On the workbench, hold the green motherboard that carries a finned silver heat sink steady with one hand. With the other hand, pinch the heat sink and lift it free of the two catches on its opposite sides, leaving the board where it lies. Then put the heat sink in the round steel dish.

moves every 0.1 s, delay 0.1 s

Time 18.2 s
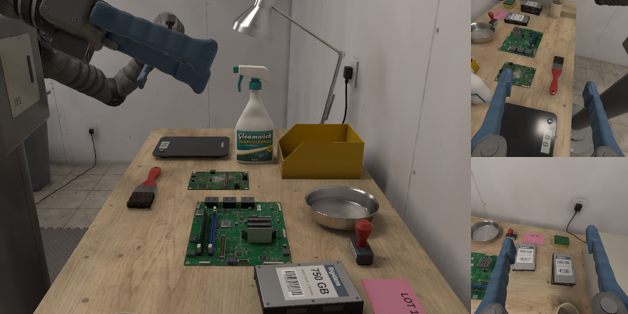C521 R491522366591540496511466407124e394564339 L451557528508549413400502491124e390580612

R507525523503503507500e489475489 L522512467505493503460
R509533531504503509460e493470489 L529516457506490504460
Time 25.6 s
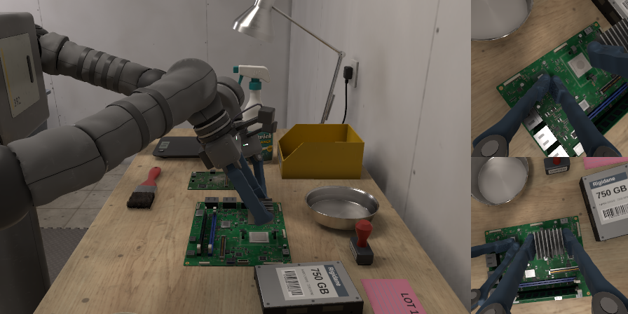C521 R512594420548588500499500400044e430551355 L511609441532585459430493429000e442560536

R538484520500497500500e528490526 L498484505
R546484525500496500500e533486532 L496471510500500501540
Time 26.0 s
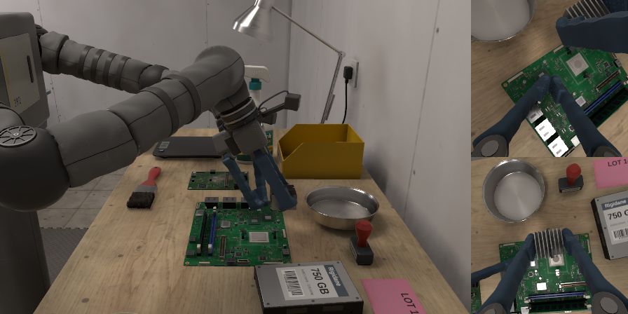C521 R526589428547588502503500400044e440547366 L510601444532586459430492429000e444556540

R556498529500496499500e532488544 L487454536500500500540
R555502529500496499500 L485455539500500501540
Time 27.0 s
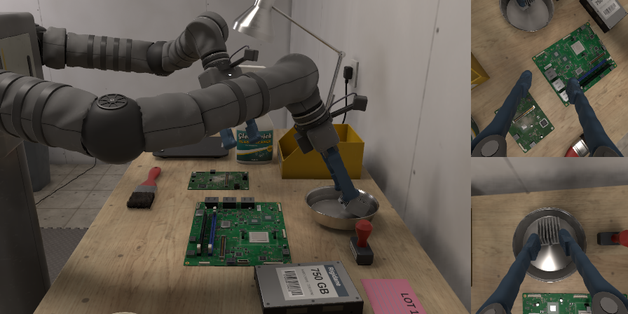C521 R555595443548588505511500401034e455546393 L502577466531586459430492429063e443545563

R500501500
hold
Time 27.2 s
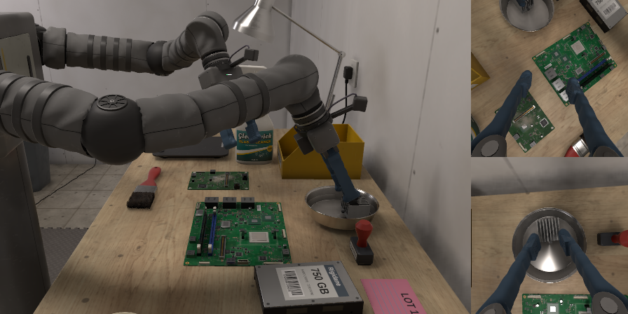C521 R555595443548588505511500401034e455547393 L502577466531586459430492429063e443545563

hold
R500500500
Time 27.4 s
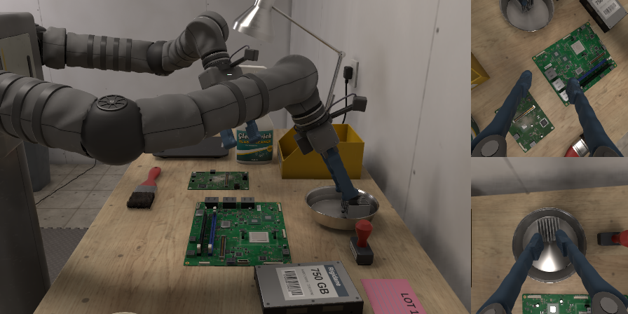C521 R555595443548588505511500401000e455547393 L502577466531586459430492429063e443545563

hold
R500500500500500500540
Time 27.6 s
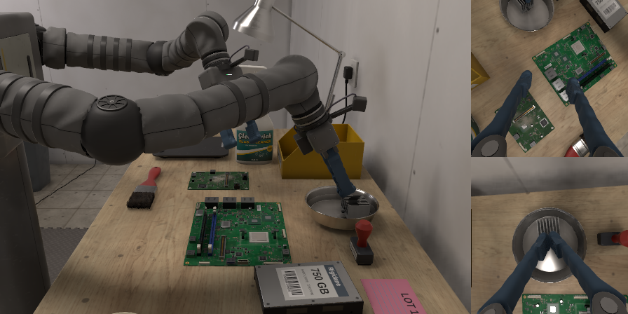C521 R555595443548588505511500401000e455547393 L502577466531586459430492429063e443545563

R500500500500500500540
R500500500500500500540
R500500500500500500540
R500500500500500500540
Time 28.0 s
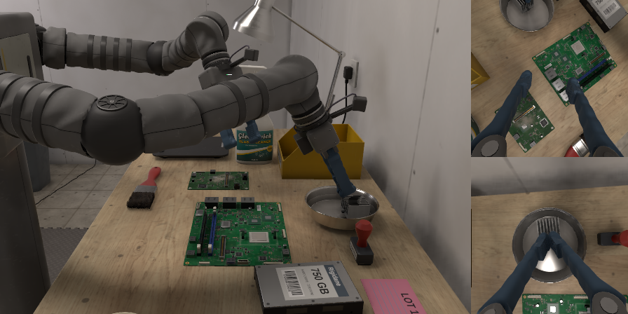C521 R555595443548588505511500401013e455547393 L502577466531586459430492429063e443545563

R500500500500500500534
hold
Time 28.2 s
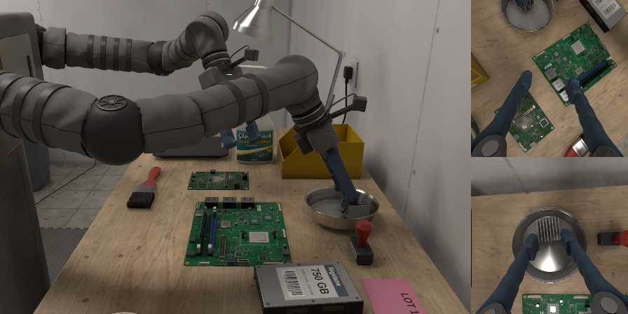C521 R555595443548588505511500401048e455547393 L502577466531586459430492429063e443545563

hold
R502501500
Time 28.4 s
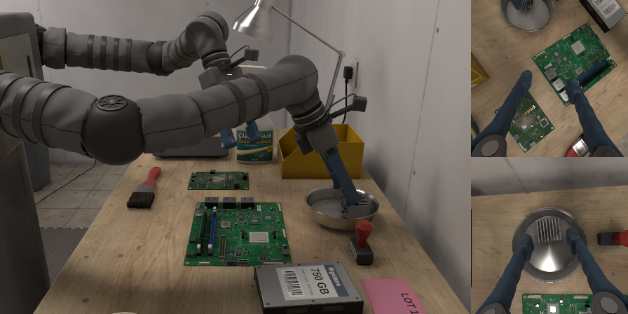C521 R555595443548588505511500401060e455547393 L502577466531586459430492429063e443545563

R509506500500501500500
R514511500
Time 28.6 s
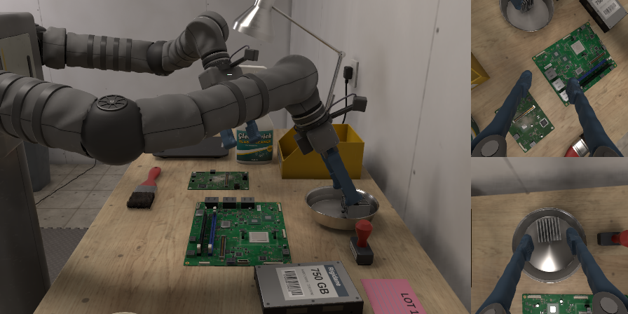C521 R555595443548588505511500401060e455547394 L502577466531586459430492429063e443545563

R515518501500502500500
R511521501500502500500
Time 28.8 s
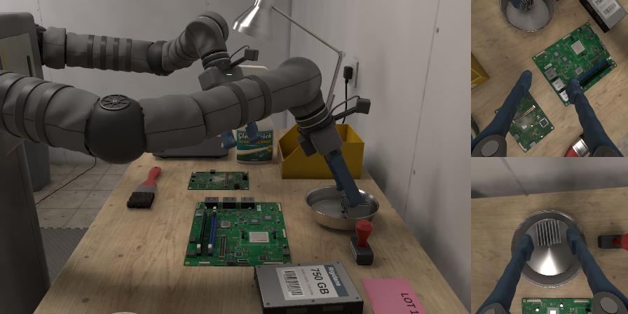C521 R559598443548588505510500400060e456547397 L502577466531586459430492429063e443545563

R507520501
R503516500
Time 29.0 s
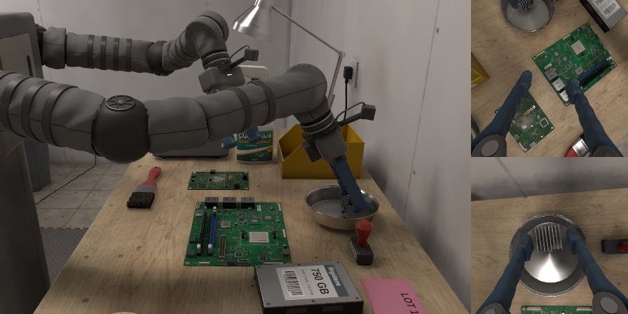C521 R560601443547588504509500400060e456549399 L502577466531586459430492429063e443545563

R501509500500501500500
hold
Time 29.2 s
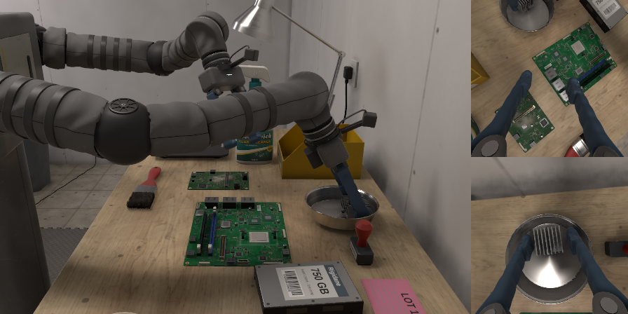C521 R560604443547588504509500400060e456550400 L502577466531586459430492429063e443545563

hold
R500500500500500500460
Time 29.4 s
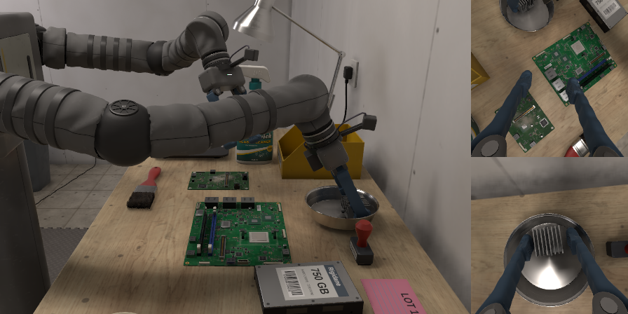C521 R560604443547588504508500400060e456550400 L502577466531586459430492429063e443545563

R500500500500500500460
R500500500500500500460
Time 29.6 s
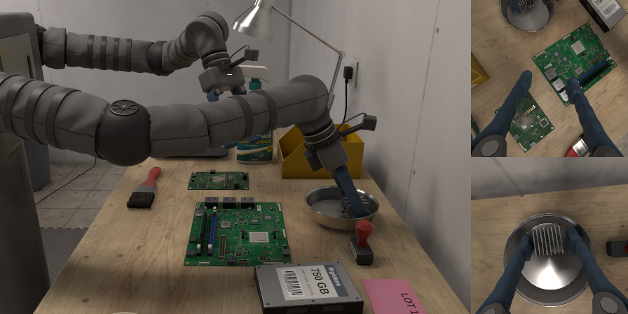C521 R560604443547588504508500400058e456550400 L502577466531586459430492429063e443545563

R500500500500500500460
R500500500500500500490
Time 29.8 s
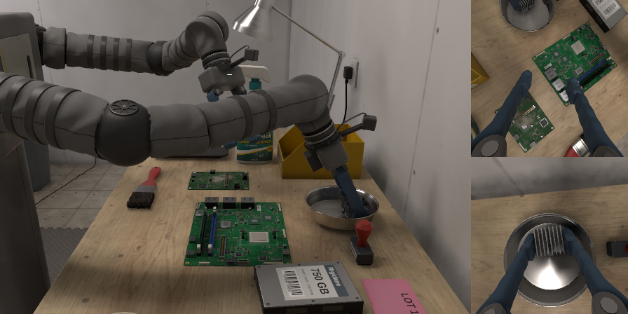C521 R560604443547588504508500400044e456550400 L502577466531586459430492429063e443545563

R500500500500500500490
R500499500500500500490
R499497500
R497493500
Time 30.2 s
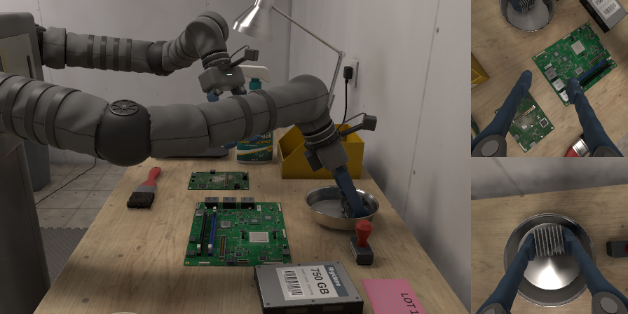C521 R560604443547588504508500400044e456550400 L502577466531586459430492429063e443545563

R493490500
R490490500
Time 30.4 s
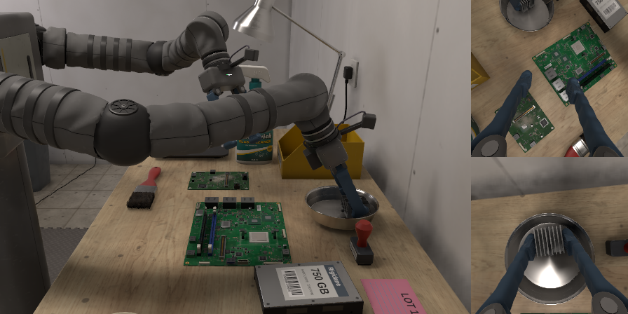C521 R559603443548588504508500400044e456549398 L502577466531586459430492429063e443545563

R492493500
hold
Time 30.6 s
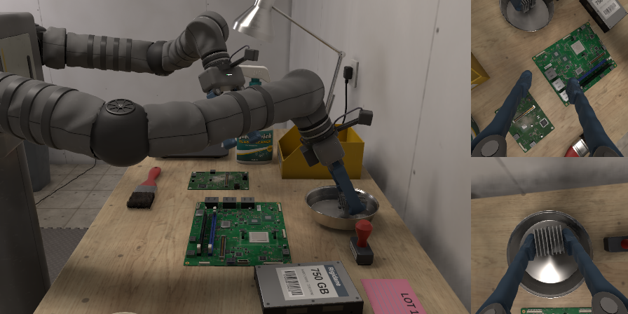C521 R558601443548588504508500400044e456549396 L502577466531586459430492429063e443545563

hold
hold
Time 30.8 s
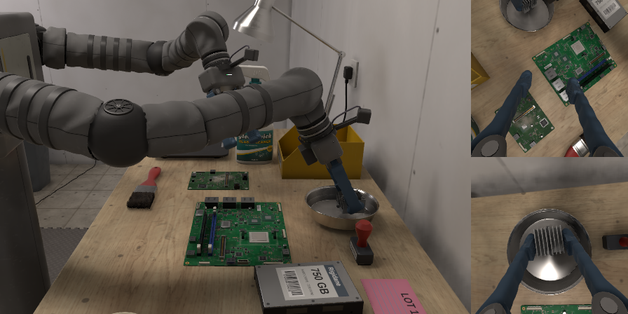C521 R557601443547588504508500400044e456549396 L502577466531586459430492429063e443545563

hold
hold
R499499500
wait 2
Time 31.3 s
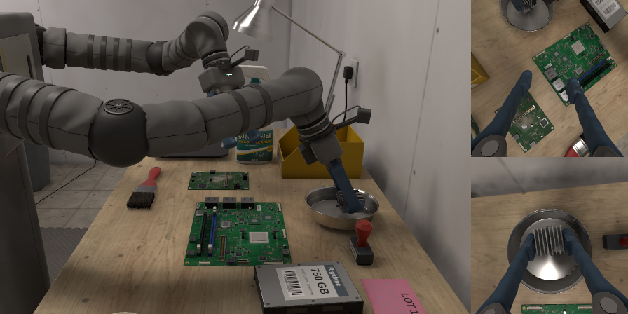C521 R557601443547588504508500400044e455549396 L502577466531586459430492429063e443545563

hold
R495501500
R490503500
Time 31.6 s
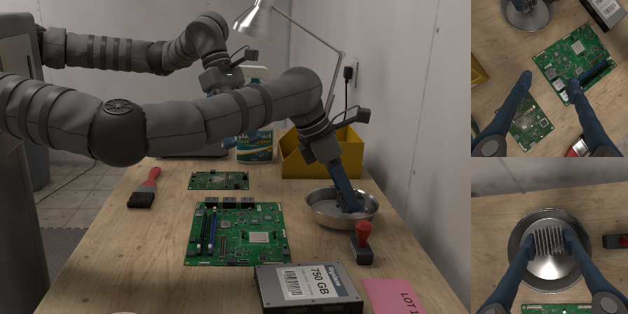C521 R557601443547588504508500400044e455549396 L502577466531586459430492429063e443545563

R488506500
R491508500
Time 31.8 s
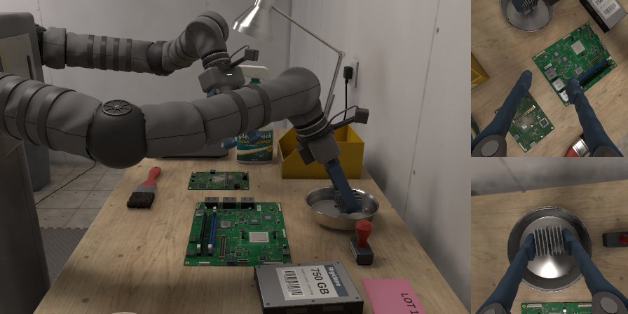C521 R555601443548588504508500400044e454550393 L502577466531586459430492429063e443545563

R495509501
R498509500
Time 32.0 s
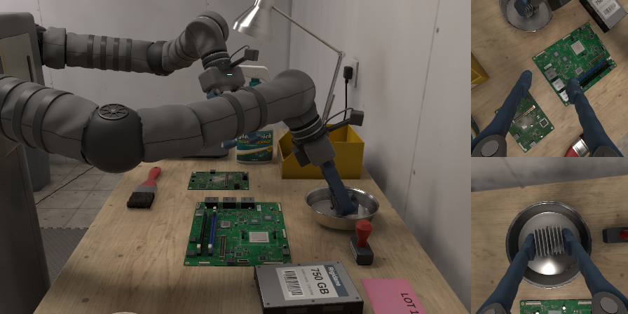C521 R554603443548588504508500400044e454551393 L502577466531586459430492429063e443545563

hold
hold
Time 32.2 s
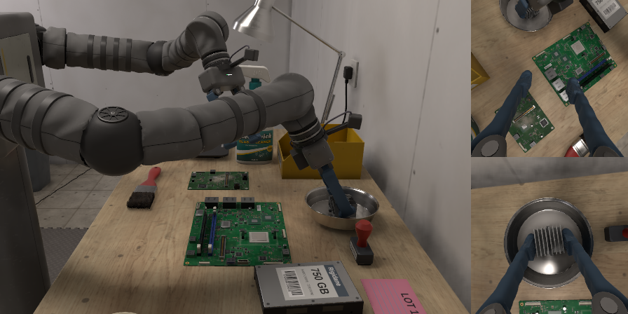C521 R553604443547588504508500400044e454551393 L502577466531586459430492429063e443545563

hold
R499501500500500500515
hold
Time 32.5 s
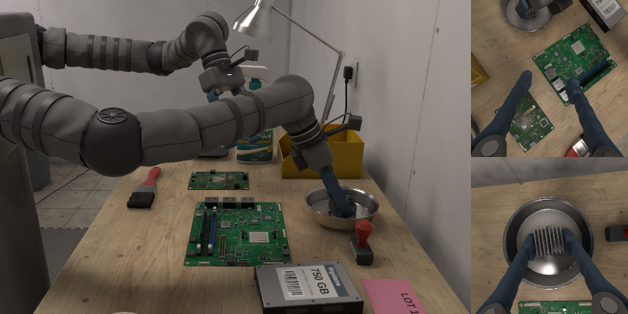C521 R553604443547588504508500400044e454551393 L502577466531586459430492429063e443545563

hold
R500501500
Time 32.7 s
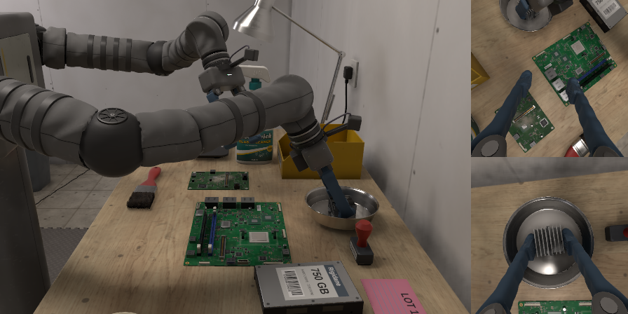C521 R553605443547588504508500400059e454551392 L502577466531586459430492429063e443545563

hold
hold
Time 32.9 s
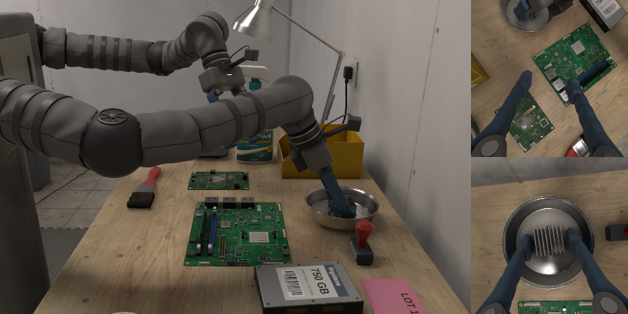C521 R553605443547588504508500400059e454551392 L502577466531586459430492429063e443545563

R499494500
R496485500
R492470499
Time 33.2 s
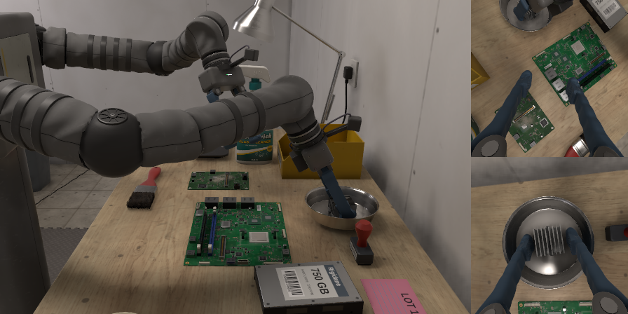C521 R553604443547588504508500400059e454550392 L502577466531586459430492429063e443545563

R486456499
R481446499
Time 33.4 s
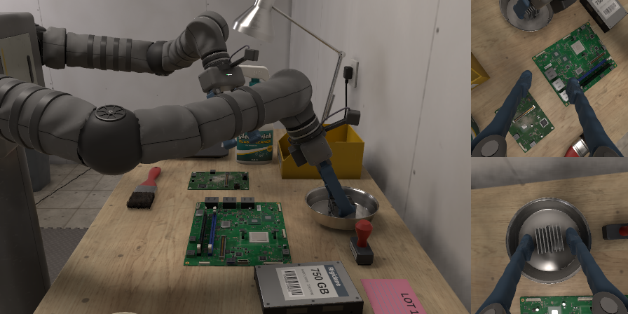C521 R552598443548588504508500400059e454547389 L502577466531586459430492429063e443545563

R477442499
R477447498
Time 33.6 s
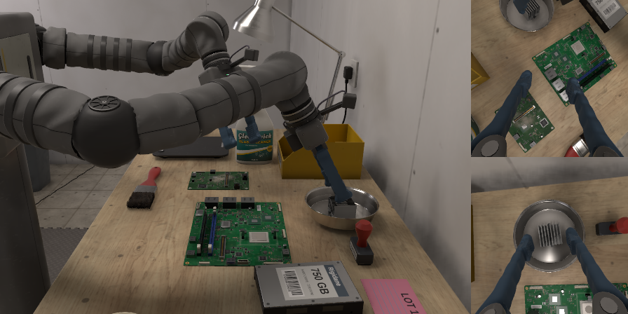C521 R548589443548588504508500400059e453542386 L502577466531586459430492429063e443545563

R479457498
R485471499
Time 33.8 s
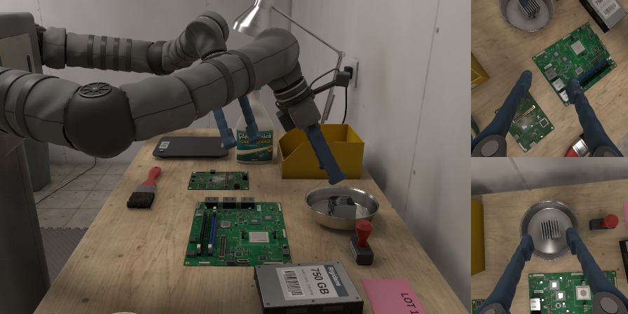C521 R544580442548588504508500400059e452538383 L502577466531586459430492429063e443545563

R492484500
R497494500
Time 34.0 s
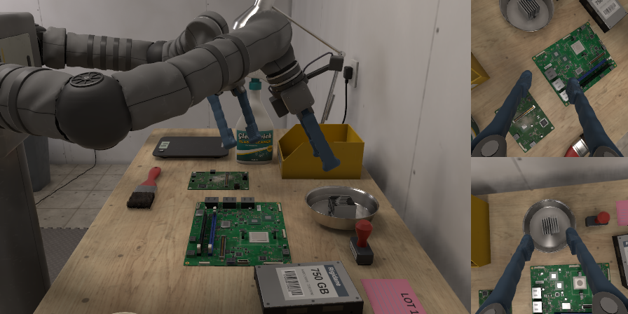C521 R542575442548588504508500400059e452536382 L502577466531586459430492429063e443545563

hold
hold
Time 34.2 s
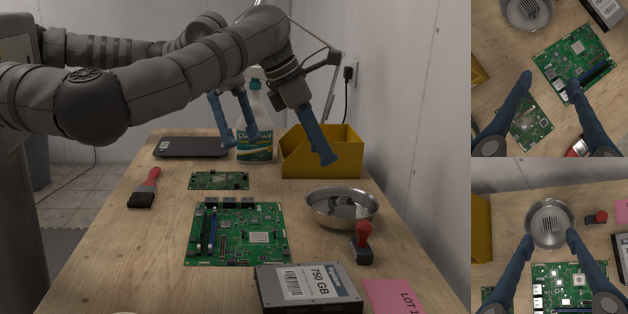C521 R541574442548588504508500400059e452535382 L502577466531586459430492429063e443545563

hold
hold
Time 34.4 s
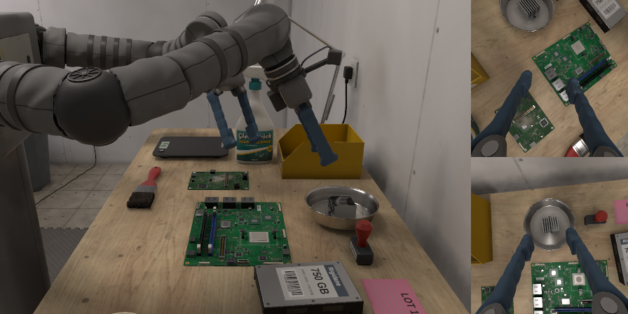C521 R541574442548588504508500400059e452535382 L502577466531586459430492429063e443545563

hold
hold
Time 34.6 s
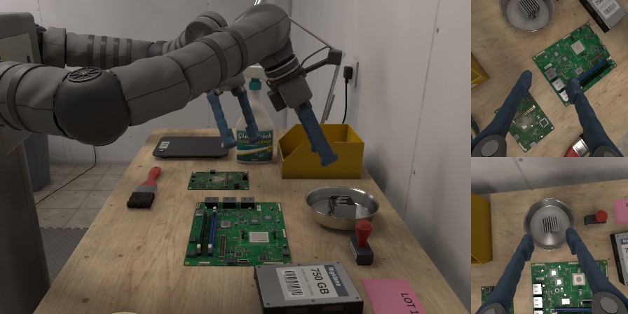C521 R541574442547588504508500400059e452535382 L502577466531586459430492429063e443545563

hold
hold
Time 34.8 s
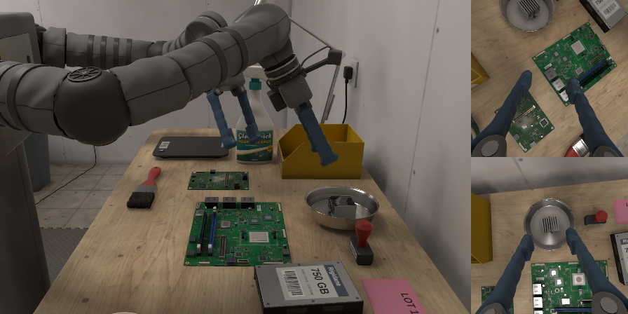C521 R541574442547588504508500400059e452535382 L502577466531586459430492429063e443545563

hold
hold
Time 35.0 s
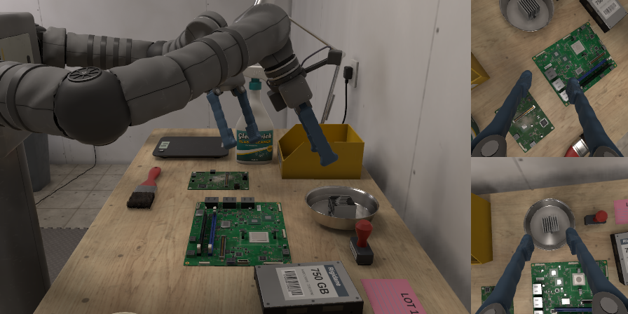C521 R541574442547588504508500400059e452535382 L502577466531586459430492429063e443545563

done
